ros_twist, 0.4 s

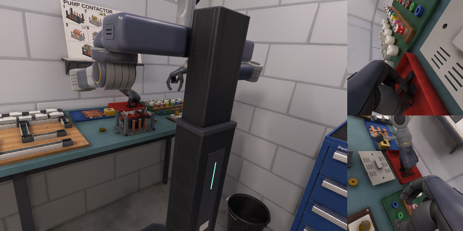R 402 -305 183, 0 0 -100, 81 58 0, 36, tips 15 21 124, 24 72 125, 7 73 126, -10 40 66, -22 39 60. L 628 -147 23, 45 -4 -89, 1 100 -5, 2, tips 16 -35 124, 17 -59 125, 7 -45 63, -10 -43 56, -22 -42 51. Base. Camera -472 450 390, 71 -63 -31, -63 -77 9

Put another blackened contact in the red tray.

right_twist: {linear: {x: 0.000, y: 0.000, z: 0.000}, angular: {x: 0.00, y: 0.00, z: 0.00}}
right_gripper: {position: 0.036}
right_thumb: {thumb_x: 0.000, thumb_y: 0.000, thumb_z: 0.000}
right_index: {index_x: 0.000, index_y: 0.000, index_z: 0.000}
right_middle: {middle_x: 0.000, middle_y: 0.000, middle_z: 0.000}
right_ring: {ring_x: 0.000, ring_y: 0.000, ring_z: 0.000}
right_little: {little_x: 0.000, little_y: 0.000, little_z: 0.000}
left_twist: {linear: {x: -0.001, y: -0.002, z: -0.011}, angular: {x: 0.00, y: 0.00, z: 0.00}}
left_gripper: {position: 0.000}
left_thumb: {thumb_x: 0.000, thumb_y: 0.000, thumb_z: 0.000}
left_index: {index_x: 0.000, index_y: 0.000, index_z: 0.000}
left_middle: {middle_x: 0.000, middle_y: 0.000, middle_z: 0.000}
left_ring: {ring_x: 0.000, ring_y: 0.000, ring_z: 0.000}
left_little: {little_x: 0.000, little_y: 0.000, little_z: 0.000}
cmd_vel: {linear: {x: 0.000, y: 0.000}, angular: {z: 0.000}}
